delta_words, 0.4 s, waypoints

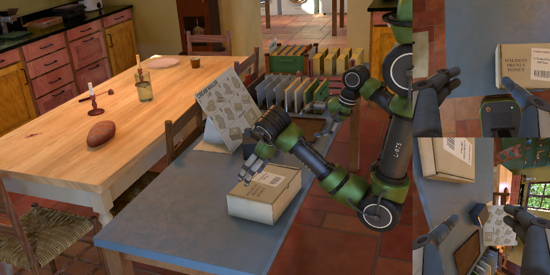R 304 693 1567, -80 52 30, -49 -85 17, 79, tips 0 -49 146, 12 47 147, -12 48 147. L 65 700 1251, -45 87 19, 57 12 81, 73, tips 0 45 145, 12 -45 147, -12 -45 147. Base. Camera 915, -4 41 91, 99 11 0

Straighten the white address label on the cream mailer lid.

done
